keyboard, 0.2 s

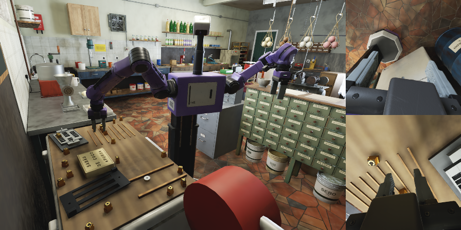R -405 461 948, -1 100 -1, -97 -1 -26, 40. L 555 224 941, 0 100 -1, -16 -1 -99, 94. Base. Camera 562, 1 36 93, 100 -3 0

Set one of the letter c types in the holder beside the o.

R> d35 f8 s2 e3
